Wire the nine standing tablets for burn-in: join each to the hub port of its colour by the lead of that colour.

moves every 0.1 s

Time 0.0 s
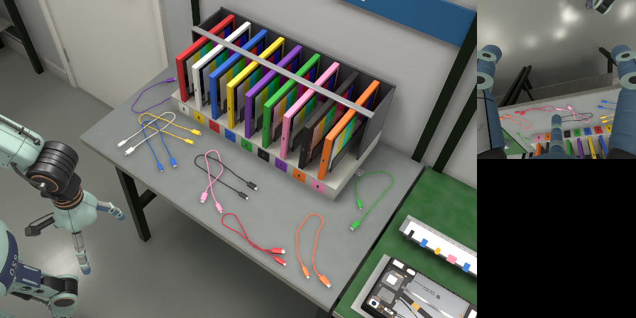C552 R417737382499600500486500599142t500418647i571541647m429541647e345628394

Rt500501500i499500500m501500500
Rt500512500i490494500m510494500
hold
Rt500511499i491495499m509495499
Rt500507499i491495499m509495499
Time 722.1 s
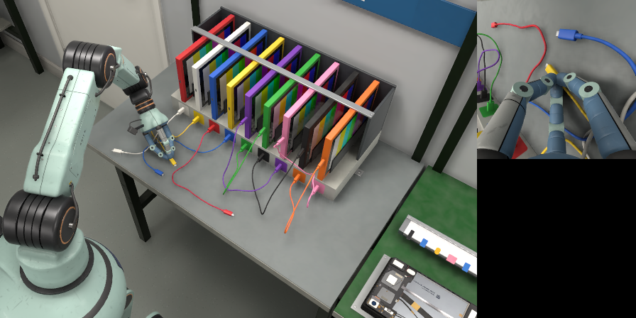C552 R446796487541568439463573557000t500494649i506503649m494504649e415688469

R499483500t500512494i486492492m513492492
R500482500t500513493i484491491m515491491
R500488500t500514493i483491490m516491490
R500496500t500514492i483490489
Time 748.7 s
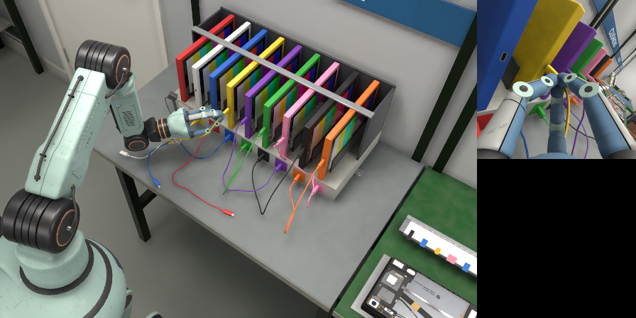C552 R486763497597488521520492402000t500494648i506504649m494505649e424686466

R502499504502500505500i487492492m512492493
R502498504503500506500t500510495
R502499504503500506500
R503499504502499506500
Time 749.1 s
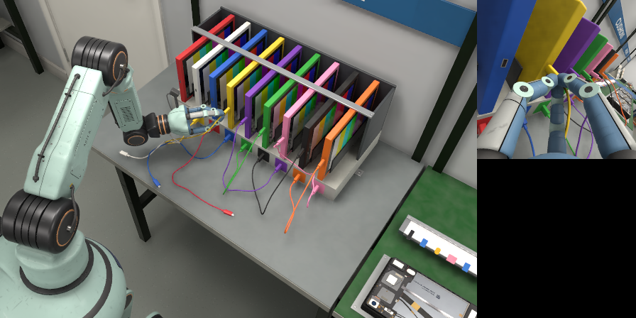C552 R486763498598496520520498402000t500495648i506505649m494505649e423682464

R504499505502499506500
R504499505
R505500506
hold
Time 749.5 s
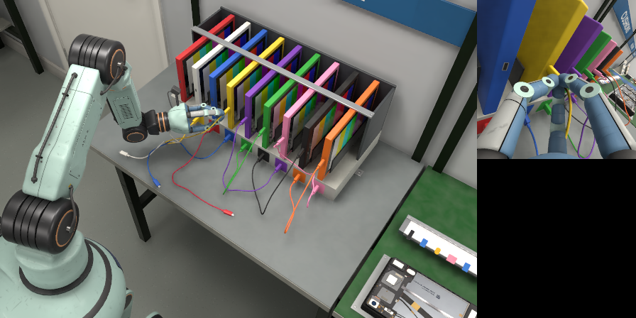C552 R486763499598499520520500402000t500496648i506506649m494507649e423680463

hold
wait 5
R504500502
R503500500
R501500499
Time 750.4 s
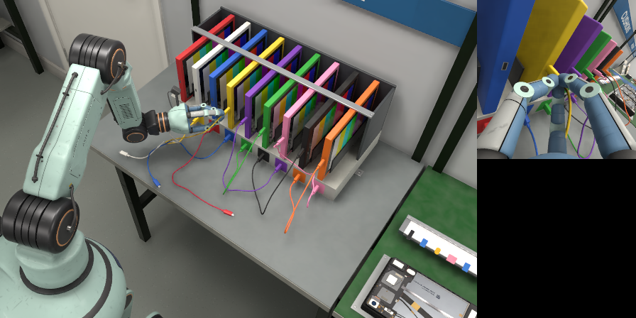C552 R486763498598500520520500402000t500496648i506506649m494506649e423679463

R500500498
R499500497
R498501497t500510495i486491492m513490492
Rt500512494i485490491m514490491
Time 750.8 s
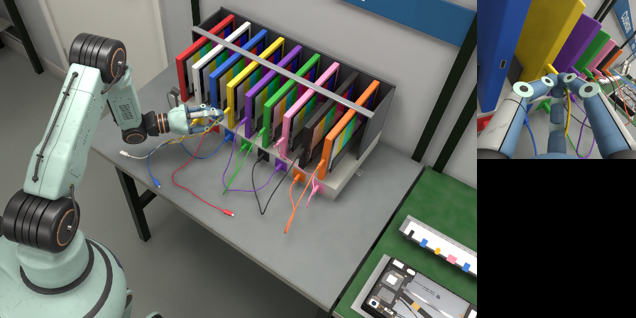C552 R486763498598500521521500402000t500494648i506504649m494504649e423679463

Ri484490490m515490490
Rt500514493i483490489m516490490
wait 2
Rm516490489
hold
Rt500512493i485491490m515491490
Rt500504496i493496494m506495494
R498500499t500492499i504502497m495502497
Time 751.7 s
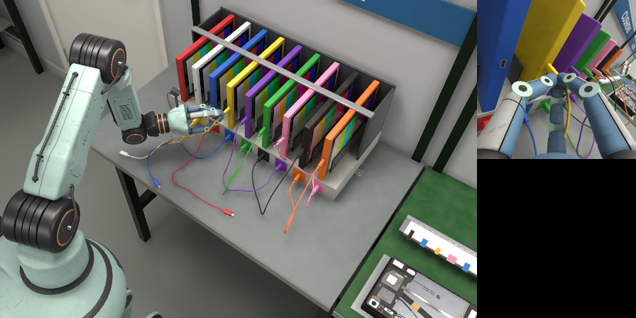C552 R486763498598499521521500402000t500493648i506503649m494504648e423679463

Rt500486500i510506498m490505498
Rt500490499i510507498m490507499
Rt500494499i508505500m490506500
Rm493505500
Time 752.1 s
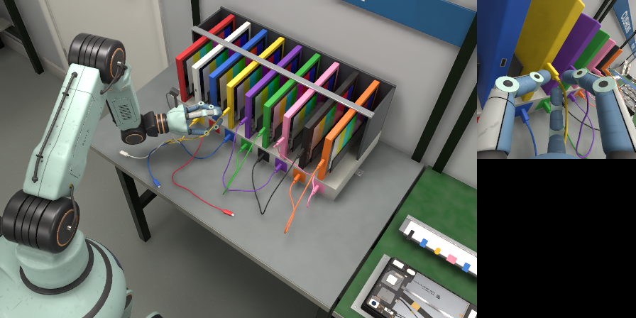C552 R485763497598499521521500402021t500482647i516509646m483509646e423679463

hold
R499500500
R497499501
R493498502m501500500
